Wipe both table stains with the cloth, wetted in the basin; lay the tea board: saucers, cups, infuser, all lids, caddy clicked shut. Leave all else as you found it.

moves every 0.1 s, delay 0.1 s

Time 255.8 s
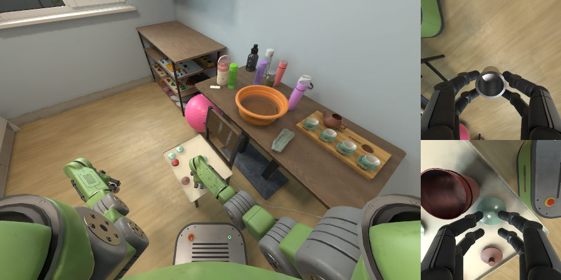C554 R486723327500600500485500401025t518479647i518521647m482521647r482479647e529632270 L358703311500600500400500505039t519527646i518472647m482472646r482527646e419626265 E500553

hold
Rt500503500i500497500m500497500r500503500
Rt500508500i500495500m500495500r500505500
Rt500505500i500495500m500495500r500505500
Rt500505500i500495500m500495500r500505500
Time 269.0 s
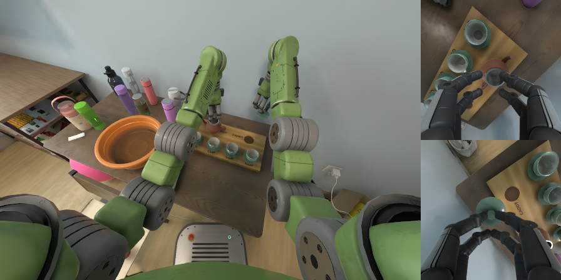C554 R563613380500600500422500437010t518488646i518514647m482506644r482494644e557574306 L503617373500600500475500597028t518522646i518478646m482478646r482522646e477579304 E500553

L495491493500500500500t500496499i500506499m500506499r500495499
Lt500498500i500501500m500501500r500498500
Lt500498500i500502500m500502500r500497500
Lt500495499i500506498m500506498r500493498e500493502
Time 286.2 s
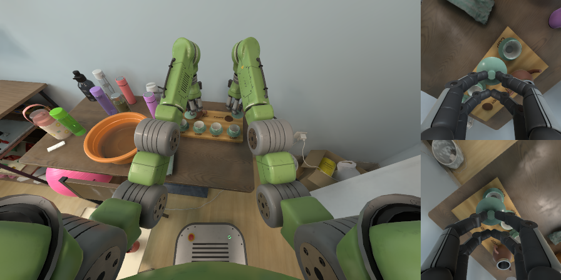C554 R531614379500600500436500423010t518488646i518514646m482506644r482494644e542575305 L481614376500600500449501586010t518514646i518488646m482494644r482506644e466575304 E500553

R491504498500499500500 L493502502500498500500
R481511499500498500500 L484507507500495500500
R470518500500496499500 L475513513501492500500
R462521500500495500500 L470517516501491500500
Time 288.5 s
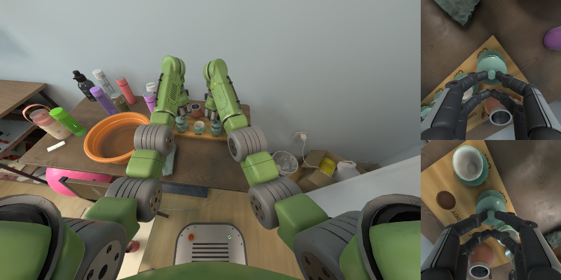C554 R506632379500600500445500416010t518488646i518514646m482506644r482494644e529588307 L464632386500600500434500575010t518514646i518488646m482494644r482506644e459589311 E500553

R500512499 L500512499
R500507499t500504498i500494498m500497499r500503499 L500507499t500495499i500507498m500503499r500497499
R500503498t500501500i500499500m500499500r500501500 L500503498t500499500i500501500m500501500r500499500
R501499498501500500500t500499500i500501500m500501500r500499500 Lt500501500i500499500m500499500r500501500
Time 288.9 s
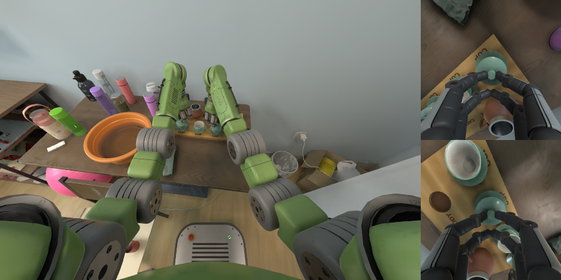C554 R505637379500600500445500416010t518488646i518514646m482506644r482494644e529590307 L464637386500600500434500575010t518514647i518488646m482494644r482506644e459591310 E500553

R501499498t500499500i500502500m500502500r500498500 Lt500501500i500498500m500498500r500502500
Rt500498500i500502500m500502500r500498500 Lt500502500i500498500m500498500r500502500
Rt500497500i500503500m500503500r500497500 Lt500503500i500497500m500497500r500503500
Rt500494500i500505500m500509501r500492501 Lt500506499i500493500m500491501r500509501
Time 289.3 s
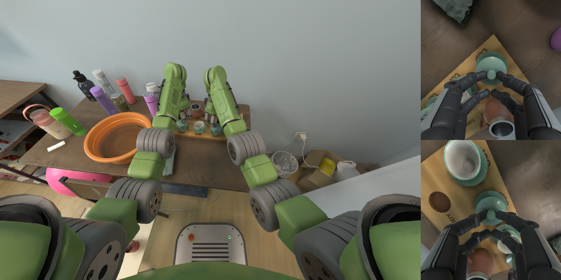C554 R505637379500600500445500416015t518485647i518516647m482508644r482491644e529591307 L464637386500600500434500575015t518516647i518486647m482492644r482509645e459591310 E500553

Ri500504500m500510502r500491502 Lt500503500i500492500m500490502r500510502
Ri500502500m500508502r500492502 Lt500502500i500495500m500491502
Rm500505502r500495502 Li500499500r500505501
Rm500503501r500497501
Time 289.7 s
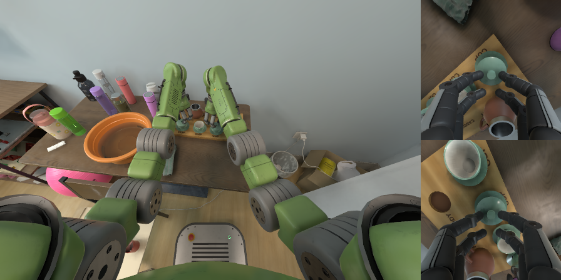C554 R506637379500600500445500416024t518480647i518520647m482518646r482482646e529591307 L464637386500600500434500575026t518520647i518479647m482482646r482518646e459591310 E500553

hold
Lm500499500
Rr500499500
hold
R501494498 L501495499
R501484498 L500488499
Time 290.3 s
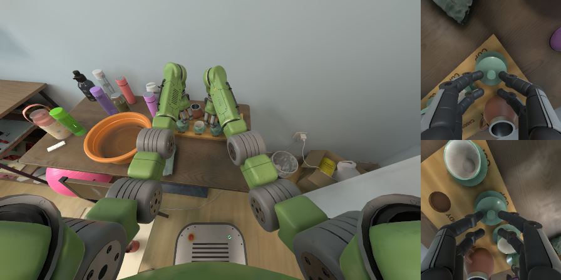C554 R506636379500600500445500416025t518480647i518520647m482520647r482480647e529591307 L464637386500600500434500575026t518521647i518479647m482480646r482520647e459591310 E500553

R496479491500498500500t500495500i500505500m500505500r500495500 L498480497
R490480478500495500500t500489500i500511500m500511500r500489500 L493474495500498500500
R483486465500494500500t500490500i500511500m500511500r500489500 L489471492500497500500
R479492457500494499500r500493500 L485470490500496500500
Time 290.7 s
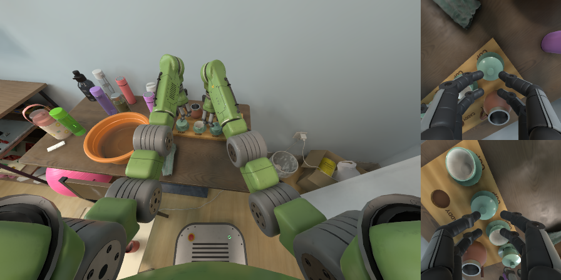C554 R501628371500600501450501413042t518471647i518529647m482529647r482471647e528589301 L462626384500600500432500573025t518521647i518479647m482480646r482520647e457585310 E500553

R478502454499493499500 L482471490500496500500
R480513456499493500500t500499500 L481475489499496500500
R483518463499494500500 L482479490499496500500
R488516472499495500500 L485483492500497500500
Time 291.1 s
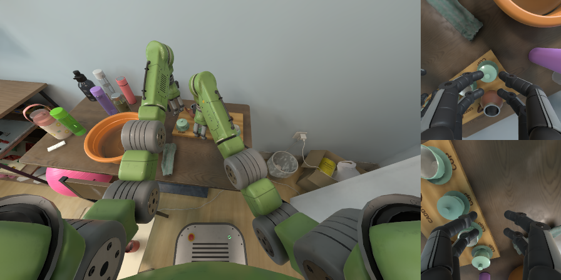C554 R493632353500600501459501409048t518468647i518532647m482532647r482469647e527595288 L454615381500600500427500569025t518521647i518479647m482480646r482520647e453578308 E500553

R493511482499497500500 L490489494500498500500
R497505492e500505497 L496495496e498490498
hold
hold
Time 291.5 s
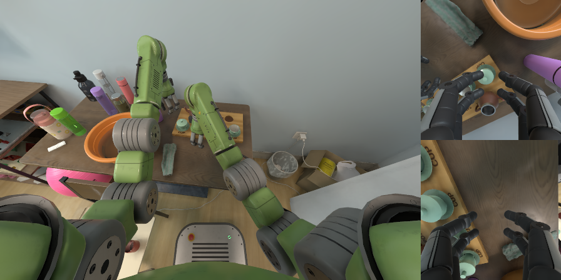C554 R491636349500600501461501408048t518468647i518532647m482532647r482469647e527599284 L451613379500600500426500567025t518521647i518479647m482480646r482520647e452575306 E500553

hold
hold
hold
B496503503
B489509508
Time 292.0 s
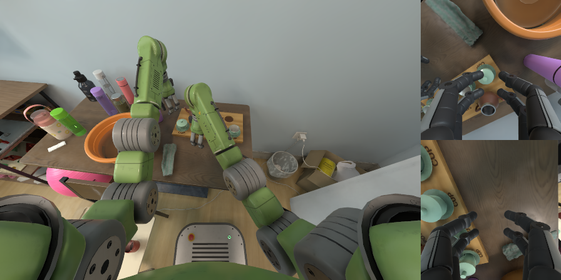C554 R491636349500600500461500408048t518468647i518532647m482532647r482469647e526599285 L451613379500600500426500567025t518521647i518479647m482480646r482520647e452575306 E500553

B480516514
B473523520
B466528525
B460532529
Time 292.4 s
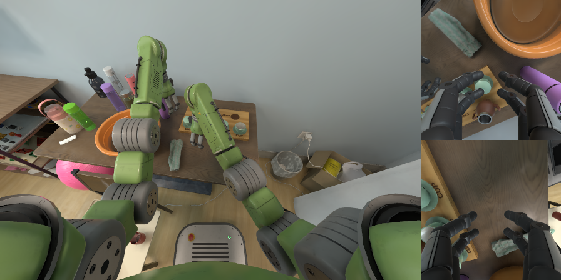C554 R490636348500600500461500408048t518468647i518532647m482532647r482469647e523598282 L451613379500600500426500567025t518521647i518479647m482480646r482520647e449575302 E500553

B455536533
B451539536
B449540538
B448541538
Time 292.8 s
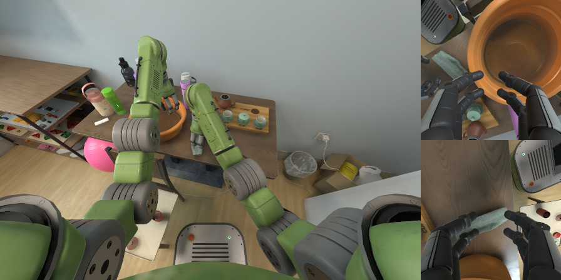C554 R491636348500600500461500408048t518468647i518532647m482532647r482469647e526598284 L451613379500600500426500567025t518521647i518479647m482480646r482520647e452575305 E500553

B447542538
B449540537
B451538536
B456535533
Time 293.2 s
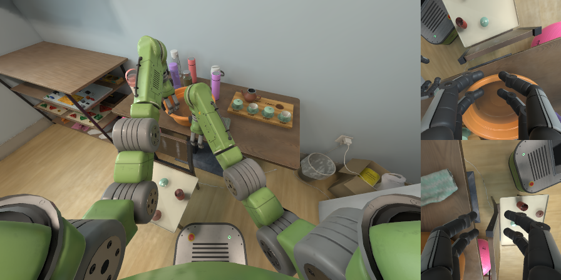C554 R491636349500600500461501408048t518468647i518532647m482532647r482469647e527598285 L451613379500600500426500567025t518521647i518479647m482480646r482520647e453575306 E500553

L503500500500500501500 B461532529
B468526524
B474521519
B481515514
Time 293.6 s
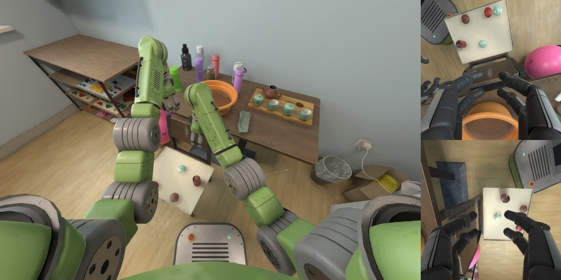C554 R491636349501600501461501408048t518468647i518532647m482532647r482469647e526599285 L452614380500600500426500567025t518521647i518479647m482480646r482520647e452575305 E500553

B489509508
hold
hold
hold
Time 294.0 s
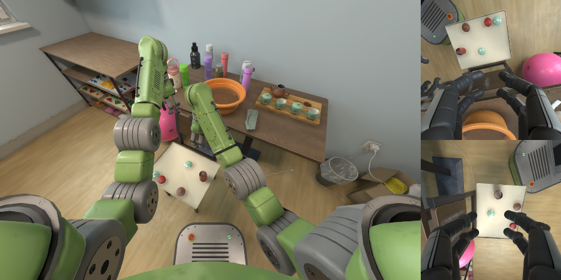C554 R491636349501600501461501408048t518468647i518532647m482532647r482469647e527599286 L452613380500600500426500567025t518521647i518479647m482480646r482520647e453575307 E500553

hold
hold
hold
L500499498
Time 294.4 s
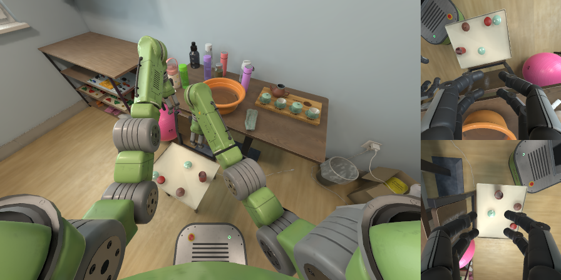C554 R491636348500600500461500408048t518468647i518532647m482532647r482469647e526598284 L451613379500600500426500567025t518521647i518479647m482480646r482520647e452575305 E500553

hold
hold
R501507498 L496509495500499500500
R500514496 L491521491500497500500
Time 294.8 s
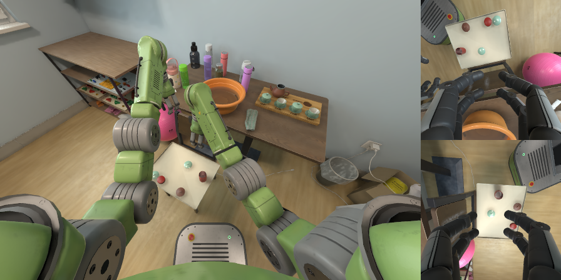C554 R491636349500600500461500408048t518468647i518532647m482532647r482469647e526598285 L451613379500600500426500567025t518521647i518479647m482480646r482520647e452575306 E500553

R499520494500499500500e502511497 L486533488500496500500
R500523495e503509495 L482540486500495500500
R500527495e502506497 L479546484500494500500e491536484
R500530494500499501500e502519495 L479547484500494500500e495517490
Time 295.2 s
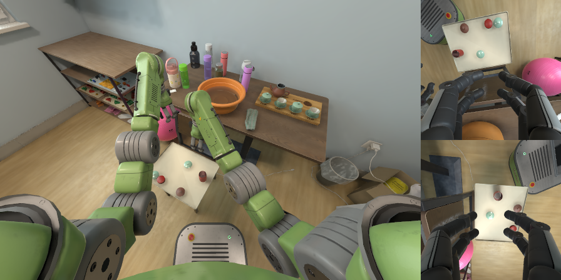C554 R491644347500600500462500408048t518468647i518532647m482532647r482469647e528602282 L444628374500600500422500562025t518521647i518479647m482480646r482520647e449589299 E500553

R500532493 L479547484500494500500
R500535492500499500500 L480547483501494500500
R499533493 L480546483501494500500
R500534493 L479547484500495500500
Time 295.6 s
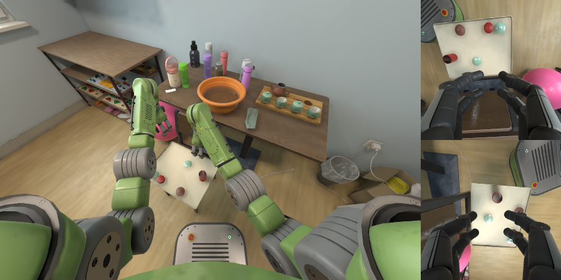C554 R490658344500600500463500407048t518468647i518532647m482532647r482469647e528612279 L435648367500600500416500555025t518521647i518479647m482480646r482520647e445601291 E500553

R500534494501499500500 L479548484500495501500
R500534494 L480548484500494501500
R500534493500499501500 L480547484500494500500
R499534493500499501500 L479547484500494500500
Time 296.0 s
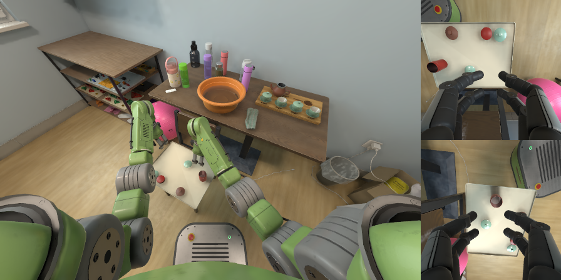C554 R490671342501600500464500407048t518468647i518532647m482532647r482469647e529618277 L427667362500600500413500548025t518521647i518479647m482480646r482520647e443610286 E500553

R499533493 L479547484501494501500
R500533493501499500500 L479547484501494501500
R500532494 L480547484500494500500
R500531494500499500500 L480546484500494500500
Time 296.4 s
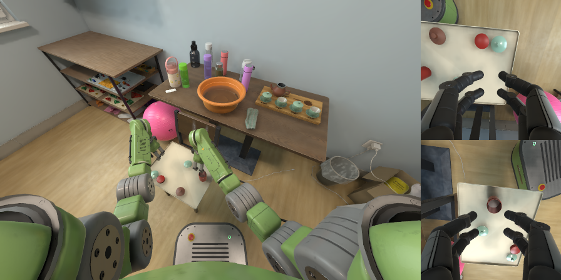C554 R489687340500600500465500406048t518468647i518532647m482532647r482469647e530624274 L417688355500600500408500540025t518521647i518479647m482480646r482520647e440620281 E500553

R500527495 L480544485501495501500
R500523496 L482542486501495501500
R500520496501499501500 L486534489501496501500
R500517496 L491525492501497500500
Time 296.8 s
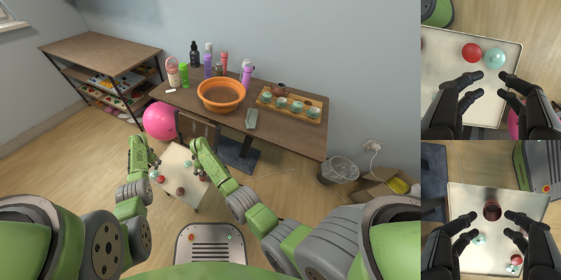C554 R489699338501600500466500406048t518468647i518532647m482532647r482469647e530628273 L409708348500600499405500532025t518521647i518479647m482480646r482520647e437626280 E500553

R501509498 L496513496
R501502499
R501499499500500500500 L500498499500500501500
hold
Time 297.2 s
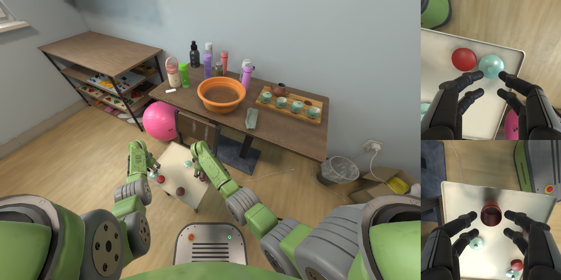C554 R489704337500600500467500406048t518468647i518532647m482532647r482469647e531629273 L406716346500600500405500530025t518521647i518479647m482480646r482520647e435627280 E500553

hold
L501499500
hold
R500500500
hold
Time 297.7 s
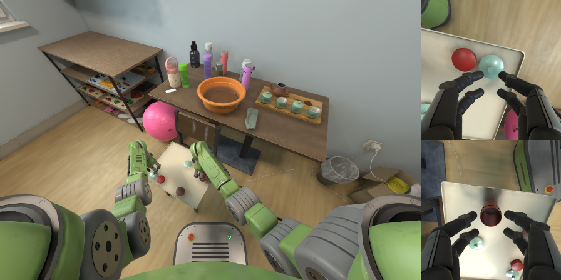C554 R489704337500600500467500406048t518468647i518532647m482532647r482469647e530629273 L406716347500600500405500530025t518521647i518479647m482480646r482520647e435627280 E500553

R501499500
R501499500
hold
hold
R500508499 L500508499
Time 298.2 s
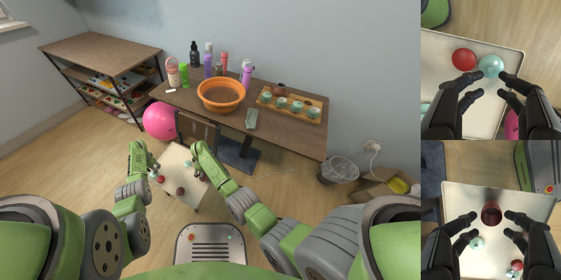C554 R489704337500600500467500406048t518468647i518532647m482532647r482469647e530629273 L406716346500600500405500530025t518521647i518479647m482480646r482520647e435627280 E500553

R500518498 L499516499
R500523499 L500518499
R500523500 L501514500
R501521499e498500503 L501508499e500507500
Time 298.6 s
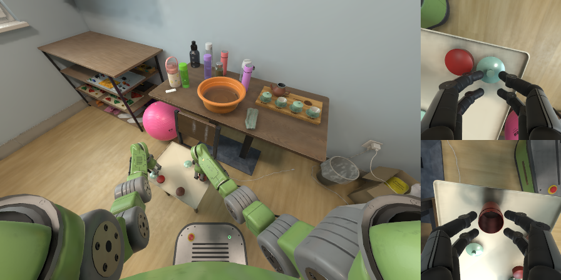C554 R489712337500600500467500406048t518468647i518532647m482532647r482469647e530630274 L406722346500600499405500530025t518521647i518479647m482480646r482520647e434627282 E500553

R501517499 L501502499501500500500
R501509499
L500498499
hold
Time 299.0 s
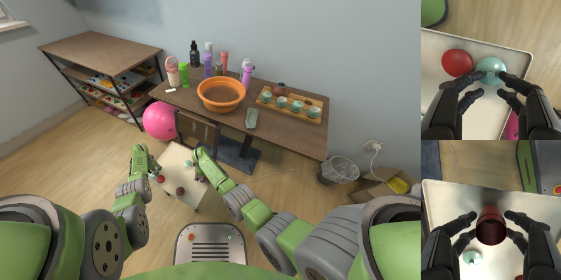C554 R489717337500600500467500406048t518468647i518532647m482532647r482469647e528629276 L406723346500600500405500530025t518521647i518479647m482480646r482520647e434629282 E500553

Rt500503500i500497500m500497500r500503500 Lt500496500i500503500m500502500r500497500
Rt500505500i500495500m500495500r500505500 Lt500494500i500508500m500508500r500495500
Rt500505500i500495500m500495500r500505500 Lt500494500i500505500m500509500r500495500
Rt500505500i500494500m500495500r500505500 Lt500494500i500505500m500504500r500495500
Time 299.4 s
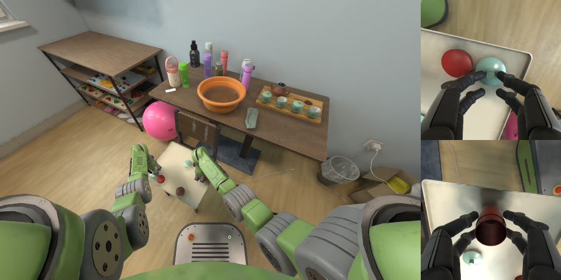C554 R489717337500600500467500406041t518472647i518529647m482529647r482472647e529629276 L406723346500600500405500530017t518516647i518484647m482484646r482517647e434629282 E500553

Rt500506500i500494500m500495500r500505500 Lt500495500i500505500m500504500r500495500
Rt500502499i500497499m500497499r500503499 Lt500498499i500502499m500501499r500498499
Rt500505498i500492498m500492498r500507498 Lt500495498i500507497m500506498r500495498
Rt500508497i500487496m500487496r500512496 Lt500492496i500512495m500510496r500491496
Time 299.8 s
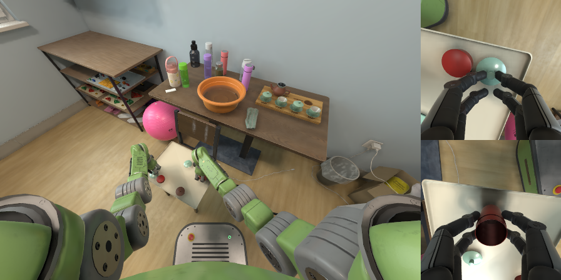C554 R489717337500600500467500406037t518474647i518527647m482527647r482474647e529629276 L406723346500600500405500530012t518514647i518485647m482489646r482512646e434629282 E500553

Rt500510497i500486496m500486496r500514496 Lt500490496i500513495m500511496r500490496
Lt500490496i500514495m500509497r500492497
Lt500490496
hold
Lm500506497r500493497
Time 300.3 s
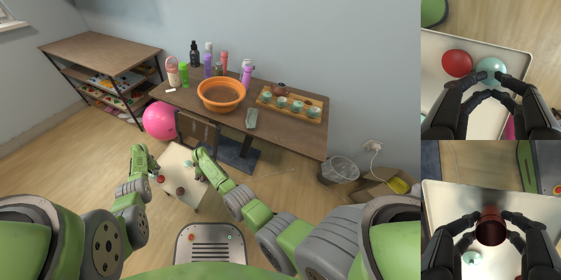C554 R489717337500600500467500406035t519475646i518526647m482525646r482475646e529629276 L406723346500600500405500530010t518512647i518487646m482495644r482507644e434629282 E500553

R500498499 L501498500
R501490499 L502490500
R502480500500501500500 L504479500
R507471503500504500500 L512468501500503500500
R514464506500506500500 L521462502500506500500
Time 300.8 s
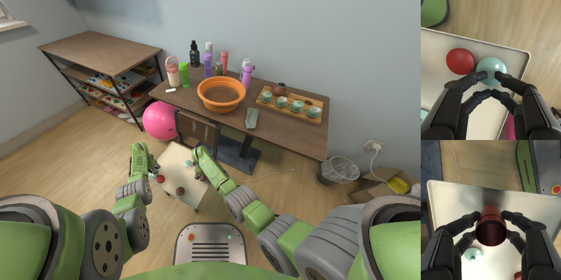C554 R489713337500600500467500406035t519475646i518526647m482525646r482475646e530629274 L407719346500600500405500530010t518512647i518487646m482495644r482507644e436629280 E500553

R520461509500506500500 L529460503500508500500
R524460511500507500500 L535461504500509500500
R526459511499508500500 L538463505500509500500
R527459512499508500500 L539463505499509500500
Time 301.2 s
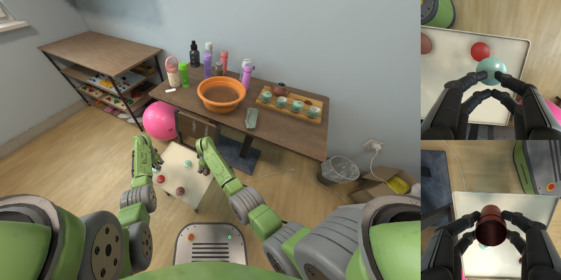C554 R496697341500600501458500409035t519475646i518526647m482525646r482475646e534627273 L418702348500600501408500540010t518512647i518487646m482495644r482507644e442628275 E500553

R527459513500507499500 L540463505499509500500
R526459512500507499500 L540464505499508499500
R526458512499508500500 L540464505500508499500
R527459512499508500500 L539464504500509500500
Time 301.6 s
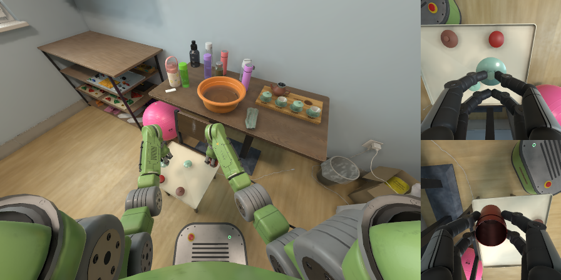C554 R508679347499600501448500415035t519475646i518526647m482525646r482475646e537622275 L435687350500600500414500551010t518512647i518487646m482495644r482507644e447625274 E500553

R527459513500507499500 L540464504500509500500
R527459512500506499500 L540464505499509499500
R527460513500505499500 L539464505499509499500
R528461514500505500500 L539464505500509500500
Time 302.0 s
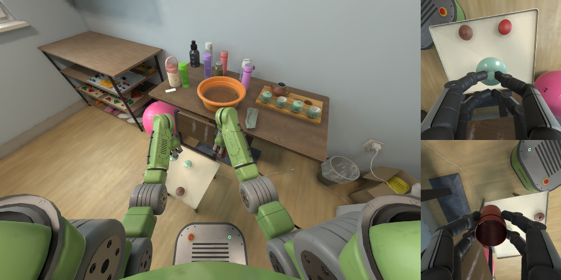C554 R519661352499600500439500421035t519475646i518526647m482525646r482475646e540614279 L452671353500600500422500562010t518512647i518487646m482495644r482507644e453620276 E500553

R529462516500507500500 L539464504500508500500
R530464516499508499500 L538464504500508500500
R531465518499507499500 L538464504500509499500
R532466520500507500500 L539464504499509499500
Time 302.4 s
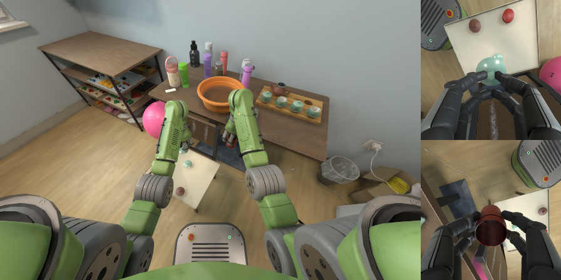C554 R533643360500600500430500428035t519475646i518526647m482525646r482475646e545600288 L471654355499600501432499573010t518512647i518487646m482495644r482507644e460609282 E500553

R532468520501508500500e512468519 L539464504499508500500e509484510
R531468519501508499500 L539464505500508500500
R531467519500508499500 L539464505500509500500
R531468519500507500500 L538464504500509500500
